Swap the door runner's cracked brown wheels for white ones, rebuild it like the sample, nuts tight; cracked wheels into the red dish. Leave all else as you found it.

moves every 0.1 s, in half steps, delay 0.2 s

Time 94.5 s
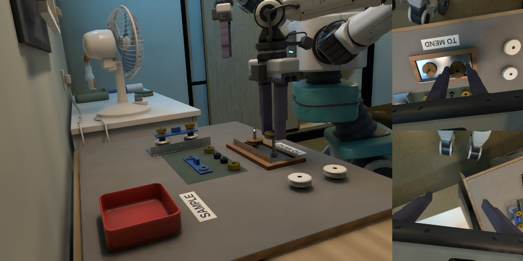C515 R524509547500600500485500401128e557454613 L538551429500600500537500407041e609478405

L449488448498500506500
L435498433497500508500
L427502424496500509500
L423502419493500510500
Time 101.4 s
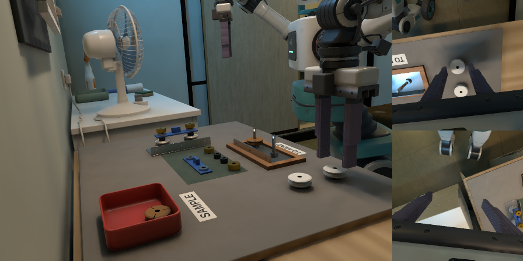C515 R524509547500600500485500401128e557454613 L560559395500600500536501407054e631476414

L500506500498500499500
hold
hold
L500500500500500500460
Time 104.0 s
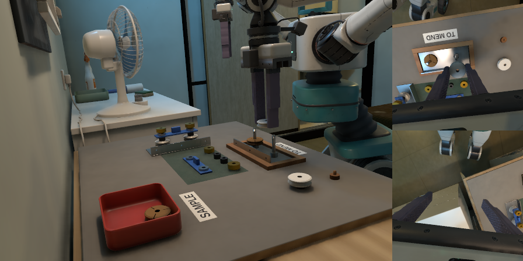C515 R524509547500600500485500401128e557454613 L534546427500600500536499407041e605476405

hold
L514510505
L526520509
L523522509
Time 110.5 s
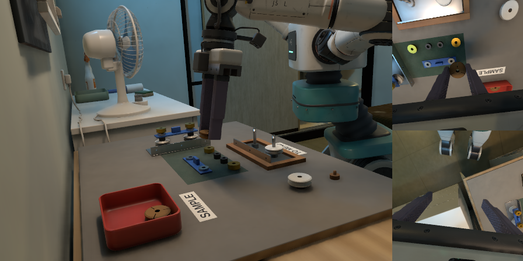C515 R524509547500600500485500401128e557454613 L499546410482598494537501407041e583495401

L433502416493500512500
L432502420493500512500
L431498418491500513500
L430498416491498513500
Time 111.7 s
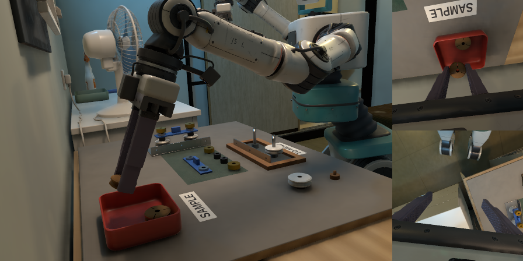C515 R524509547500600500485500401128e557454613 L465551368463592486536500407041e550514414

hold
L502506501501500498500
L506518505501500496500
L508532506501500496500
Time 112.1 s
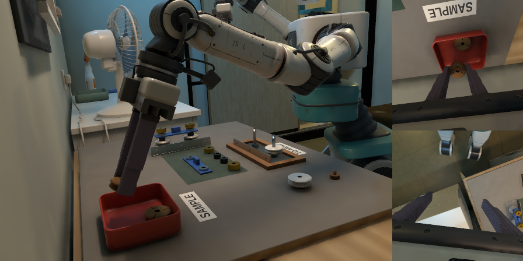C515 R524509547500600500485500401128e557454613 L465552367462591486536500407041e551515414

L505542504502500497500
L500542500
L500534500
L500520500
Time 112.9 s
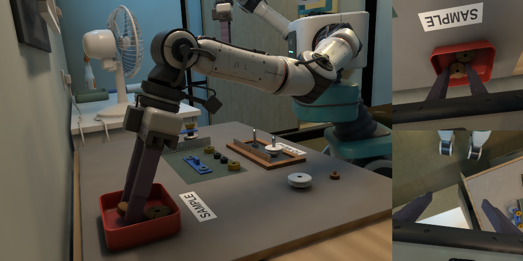C515 R524509547500600500485500401128e557454613 L466563368465593487536500407041e553519413

hold
hold
hold
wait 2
L500488500
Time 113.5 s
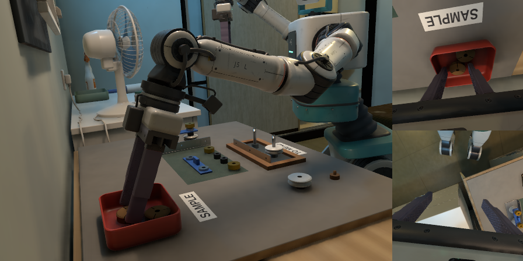C515 R524509547500600500485500401128e557454613 L466563368465593487536500407054e553519413

L500468500
L504450501
L512438504500500497500
L530442507501500496500
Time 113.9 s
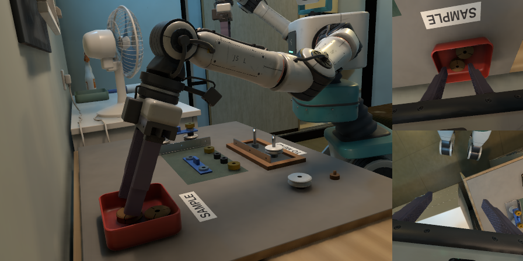C515 R524509547500600500485500401128e557454613 L466558368465593487536500407054e552518414

L552460513503500492500
L576482518505500489500
L591496525507500488500e585492455
L600500526505500486500e607464452
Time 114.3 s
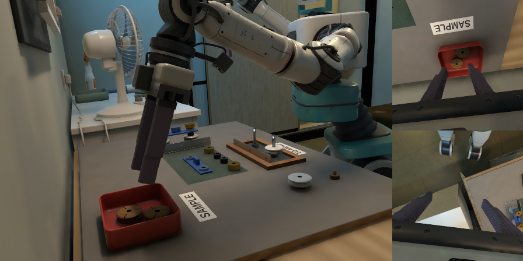C515 R524509547500600500485500401128e557454613 L474548370469594488536500407054e555514411

L599500528505500486500
L595498530508500486500e609380476
L601500534509500484500e595384495
L611504532511498485500
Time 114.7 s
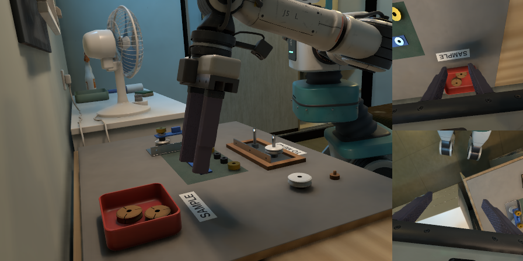C515 R524509546500600500485500401128e557454613 L495547375478597490536498407054e577505401

L610504529511500485500
L606502528509500484500
L603500528508500486500
L595504525508500486500
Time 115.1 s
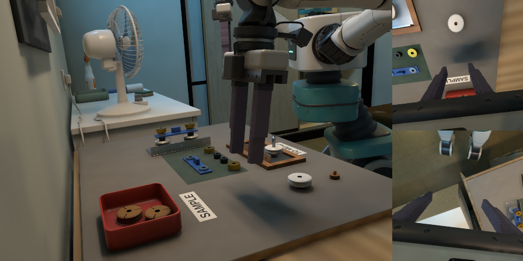C515 R524509547500600500485500401128e557454613 L518548382489599495536499407054e597484402

L581514522507498488500
L560524517504500491500
L535534510502500494500
L515534503502500497500
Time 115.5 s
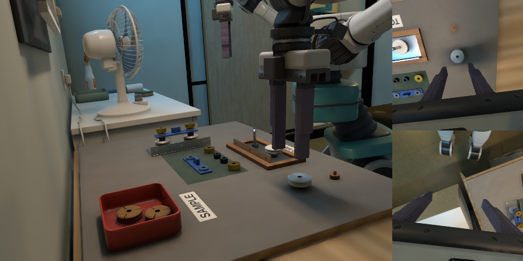C515 R524509547500600500485500401128e557454613 L537550387498600499537500407054e610477406

L504520501
hold
hold
L500518500
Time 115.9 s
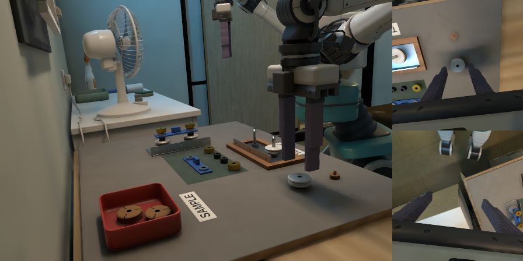C515 R524509547500600500485500401128e557454613 L541555388500600500537500407054e613477407

L500536500
L500542500
L500536500
L500520500
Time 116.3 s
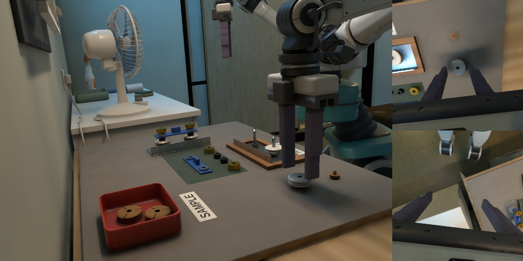C515 R524509547500600500485500401128e557454613 L541560388500600500537500407054e612477406

L500506500
hold
hold
L500500500500500500460
L500500500500500500460
L500500500500500500460
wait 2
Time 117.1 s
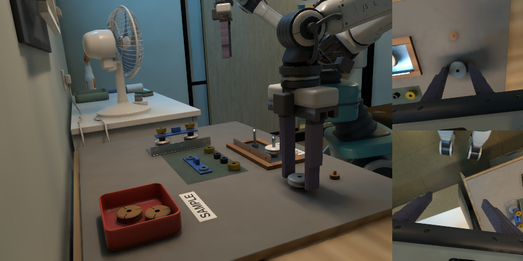C515 R524509547500600500485500401128e557454613 L541564388500600500537500407054e611478406

L500500500500500500490
L500488500500500500490
L500470500500500500490
L498450506
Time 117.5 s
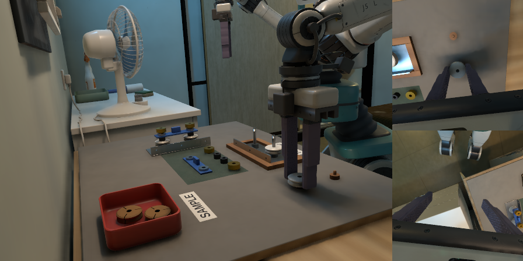C515 R524509547500600500485500401128e557454613 L541564388500600500537500407041e611478406

L495438516
L491440536
L485454561
L479472579
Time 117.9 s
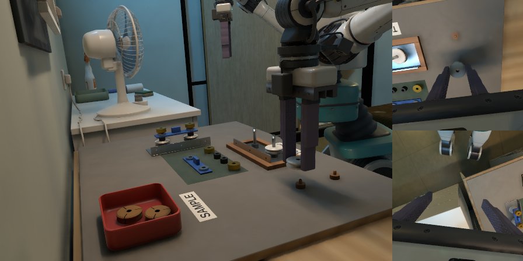C515 R524509547500600500485500401128e557454613 L540554390500600500537500407041e613476407

L477488589
L475496595
L476498597
L476498597
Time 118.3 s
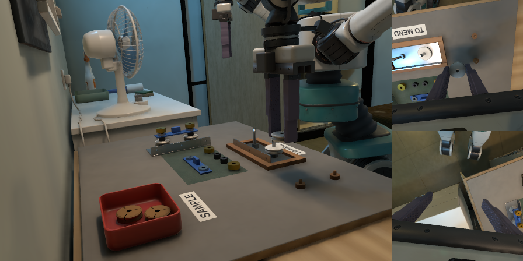C515 R524509547500600500485500401128e557454613 L536547406500600499537499407041e611474407

L475496595
L475496595
L476498597
L479498583
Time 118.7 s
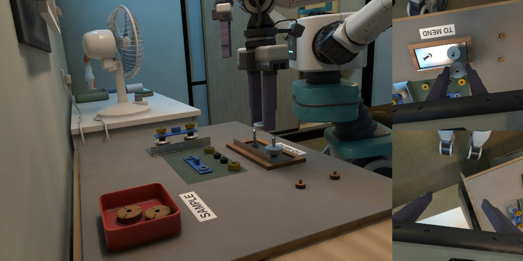C515 R524509547500600500485500401128e557454613 L531546427500600499537499407041e602476405

L482498561e440534493
L489498539
hold
hold
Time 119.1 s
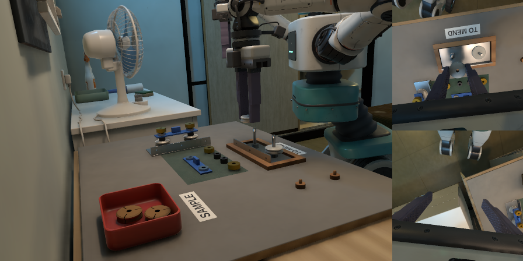C515 R524509547500600500485500401128e557454613 L526546445500600499537500407041e588484402

hold
L512510507
L525520511
L524524508
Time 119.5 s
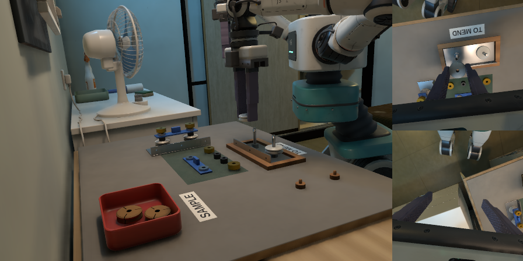C515 R524509547500600500485500401128e557454613 L526546447500600500537500407041e586485402

L514522505
L506520502
L503518500
L500510500
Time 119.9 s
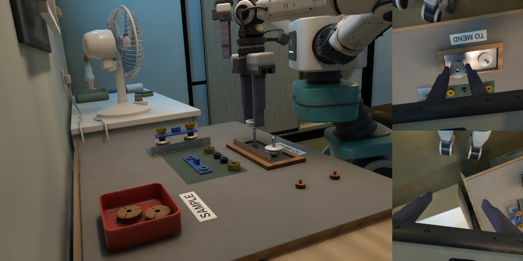C515 R524509547500600500485500401128e557454613 L530550449500600500537500407041e590484402

hold
hold
L500500500
L500502500
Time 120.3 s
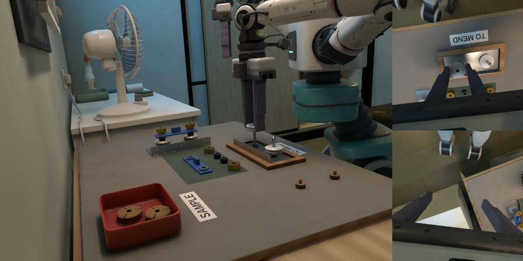C515 R524509547500600500485500401128e557454613 L531553449500600500537500407041e590484402

L500512500
L500522500
L500528500
L500532500
L500530500
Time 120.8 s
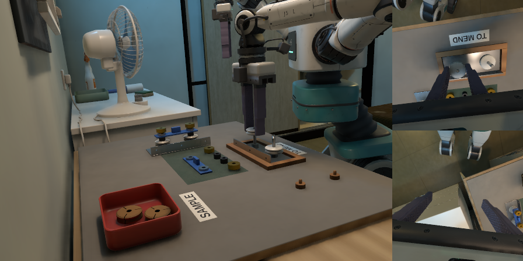C515 R524509547500600500485500401128e557454613 L531556449500600500537500407041e590484402

L500524500
L500512500
hold
L500500500
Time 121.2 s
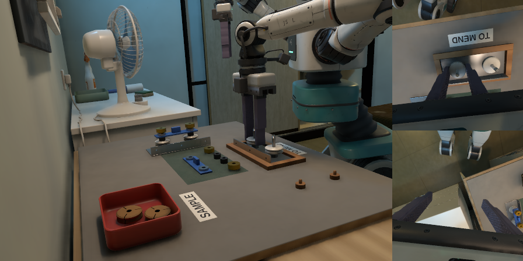C515 R524509547500600500485500401128e557454613 L531562449500600500537500407041e589485402

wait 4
L497502500
hold
hold
L500502500500500500510
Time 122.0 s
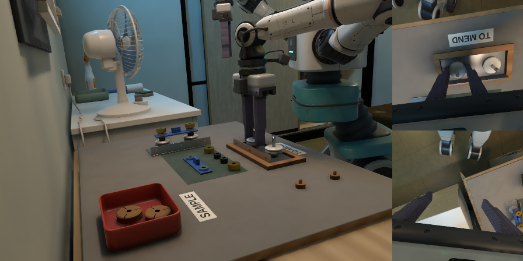C515 R524509547500600500485500401128e557454613 L530562449500600500537500407041e589485402

hold
hold
hold
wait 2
L500496500
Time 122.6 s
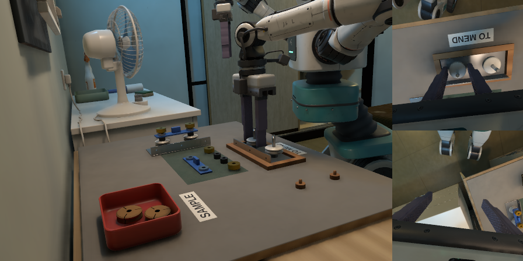C515 R524509547500600500485500401128e557454613 L530562449500600500537500407051e589485402

L500476500
L496454499500506500500
L482442491500532500500
L467442484500560500500
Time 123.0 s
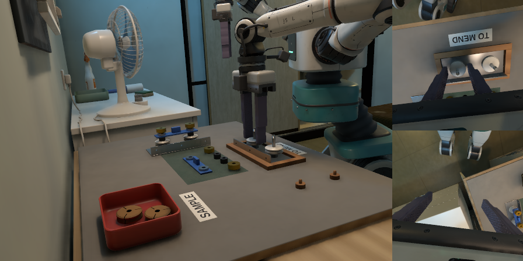C515 R524509547500600500485500401128e557454613 L530559449500600500536500407051e589485402

L463464480500568500500
L463486480498568499500e458556496
L463496480498568499500e472514502
L455500477500580500500e483462510
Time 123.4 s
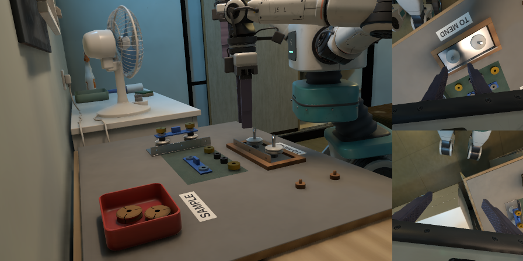C515 R524509547500600500485500401128e557454613 L523549445500600500494500400051e585491401

L445498474499598502500
L440508473499606502500
L443518473499602502500
L460530480500574500500
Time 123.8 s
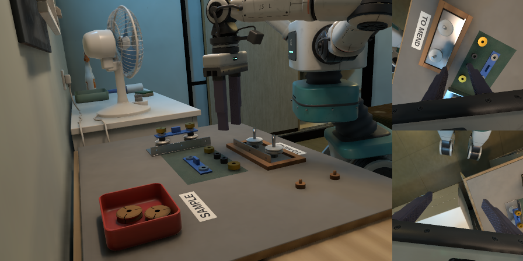C515 R524509547500600500485500401128e557454613 L513548440500600500434500425051e579487403

L478540489500538500500
L491530496500516503500
L498512499
hold
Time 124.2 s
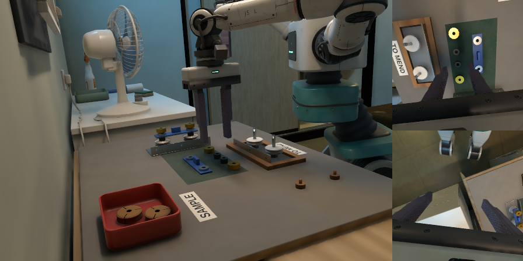C515 R524509547500600500485500401128e557454613 L505555436501600500407501462051e573482406

hold
L500520500500498500479
L500540500
L500546500500500500500
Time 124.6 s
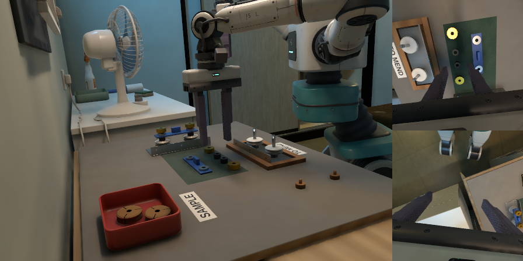C515 R524509547500600500485500401128e557454613 L505556437500600500407500463051e573484405

L500542500
L502526501
hold
hold
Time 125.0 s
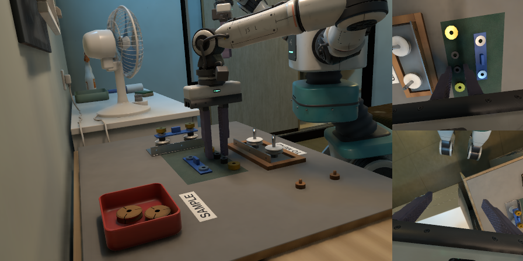C515 R524509547500600500485500401128e557454613 L505566437500600500407500463030e572486405

hold
hold
hold
L500500500500500500470
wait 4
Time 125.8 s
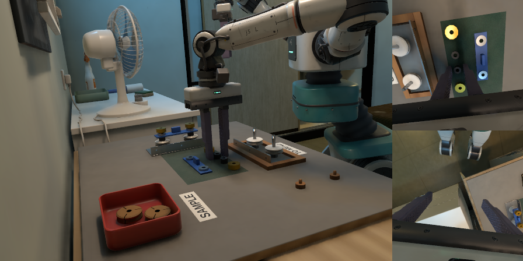C515 R524509547500600500485500401128e557454613 L505566437500600500407500463020e572486405

hold
L498488499
L498466499
L505446504
L514434508
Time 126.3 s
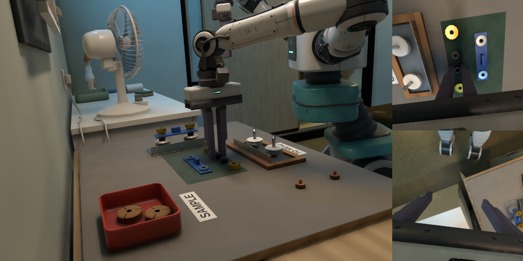C515 R524509547500600500485500401128e557454613 L505565437500600500407500463017e572486405

L530436517
L551448532
L571468545
L581486552
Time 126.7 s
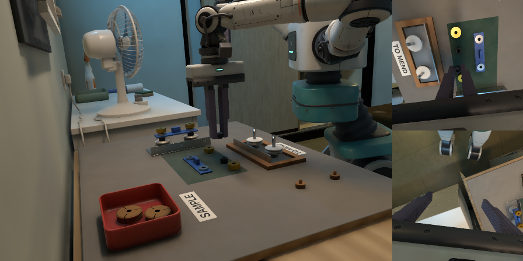C515 R524509547500600500485500401128e557454613 L508552438499600500407499463017e576485404

L576498548
L560502537
L538502523
L518502509
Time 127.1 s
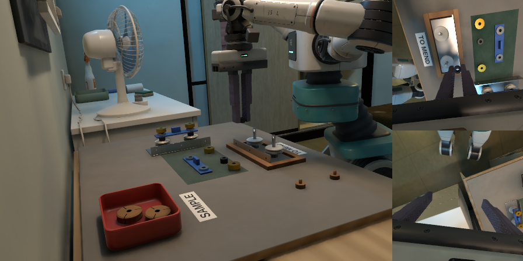C515 R524509547500600500485500401128e557454613 L524547449499600500407499463017e579500401

hold
hold
hold
L503508492e502528501
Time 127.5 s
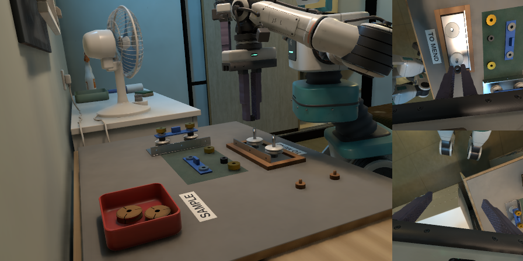C515 R524509547500600500485500401128e557454613 L529547452500600500407500463017e578508401

L506516482e505546504
L505520484e508538503
L503518492e506522502
L501516498e503512502
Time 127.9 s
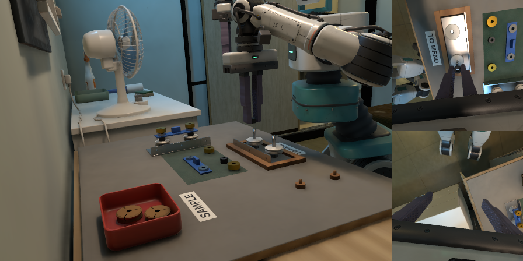C515 R524509547500600500485500401128e557454613 L530549450500600501407500463017e578513401

L500514500e504504501
L500508500
hold
L500500500
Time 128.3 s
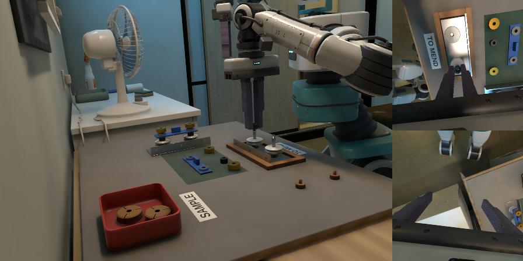C515 R524509547500600500485500401128e557454613 L530553449500600500407500463017e580517402

hold
L500502500
L500512500e506502499
L500524500e507502500
L500530500e510508500
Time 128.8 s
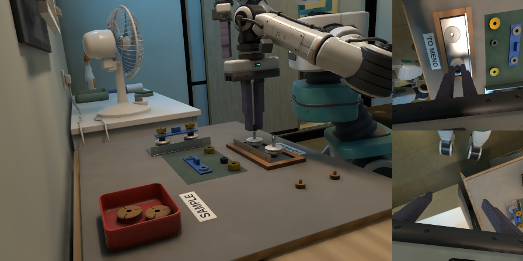C515 R524509547500600500485500401128e557454613 L530553449500600500407500463017e580517402

L500540500e513516499
L500538500e509520502
L500518500
L500498500
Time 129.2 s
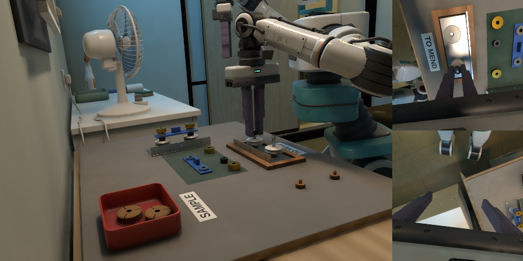C515 R524510547500600500485500401128e557454613 L530559449500600500407500463017e582517401

hold
L500500500500500500513
hold
hold
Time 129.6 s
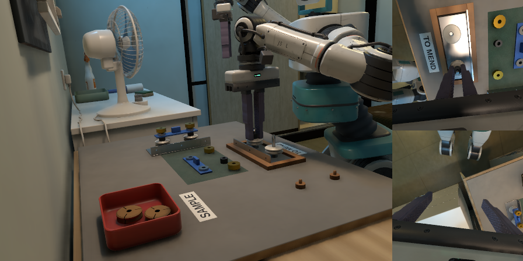C515 R524509547500600500485500401128e557454613 L530559449500600500407500463017e582519402

hold
L498496499
L498480499
L497464498e496458495
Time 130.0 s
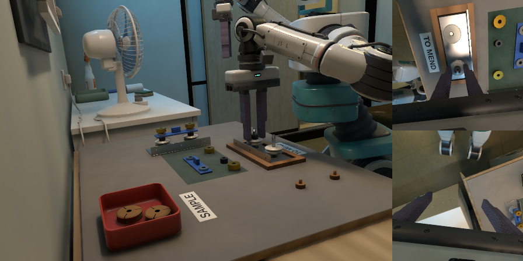C515 R524509547500600500485500401128e557454613 L530559449500600500407500463030e582519402

L487454488e494450495
L475456474
L458470459
L448488449
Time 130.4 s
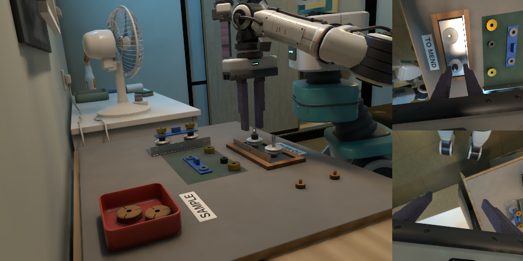C515 R524509547500600500485500401128e557454613 L528551447500600500407500463030e581512401

L443498443
L439502441
L447514447
L459526458
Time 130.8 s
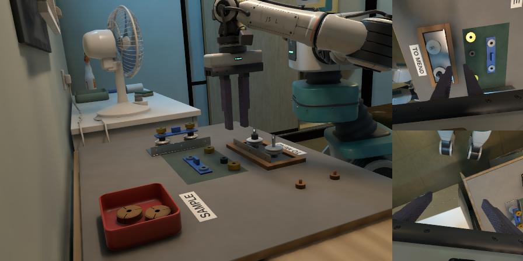C515 R524509547500600500485500401128e557454613 L517548436500600501407501463030e579505401

L475534474
L488534489
L495522496
hold
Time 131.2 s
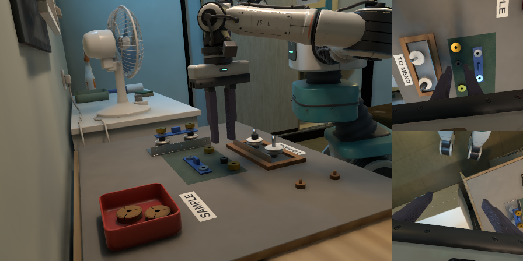C515 R524509547500600500485500401128e557454613 L509554428501600500407501463030e578501401

hold
hold
L502520501
L502540501
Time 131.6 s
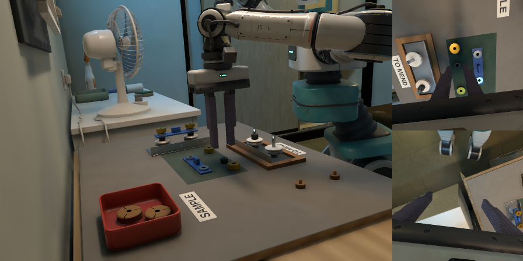C515 R524509547500600500485500401128e557454613 L509556428500600500407500463030e578502401

L500546500
L498540499
L500526500
hold
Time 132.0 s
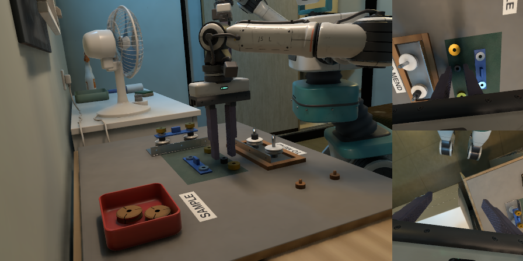C515 R524509547500600500485500401128e557454613 L509564428500600500407500463030e578504401

hold
hold
L500498500500500500470
hold
L499500502
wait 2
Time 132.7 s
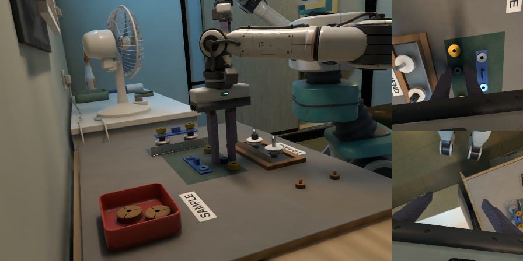C515 R524509547500600500485500401128e557454613 L509566428500600500407500463030e579505401

hold
L501488498
L501468498
L504448501
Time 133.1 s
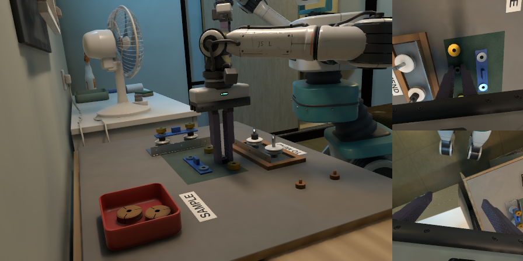C515 R524509547500600500485500401128e557454613 L509566428500600500407500463017e579505401

L513432502
L528438506
L544458508
L551474508
